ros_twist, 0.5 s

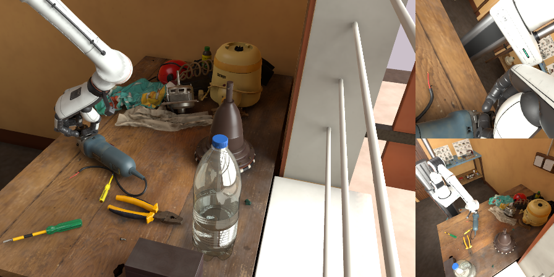R 484 54 824, 0 30 -96, -100 2 0, 0, tips 24 53 155, 26 80 157, 9 61 97, -14 57 87, -31 58 77. Base. Camera 711 -999 1511, 14 81 -56, 99 -15 3

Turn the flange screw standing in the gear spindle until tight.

twist: {linear: {x: -0.001, y: -0.002, z: 0.001}, angular: {x: 0.00, y: 0.00, z: 0.68}}
gripper: {position: 0.000}
thumb: {thumb_x: 0.000, thumb_y: 0.000, thumb_z: 0.000}
index: {index_x: 0.000, index_y: 0.000, index_z: 0.000}
middle: {middle_x: -0.001, middle_y: 0.001, middle_z: 0.011}
ring: {ring_x: 0.001, ring_y: 0.000, ring_z: 0.007}
little: {little_x: -0.001, little_y: -0.001, little_z: 0.005}
cmd_vel: {linear: {x: 0.000, y: 0.000}, angular: {z: 0.000}}
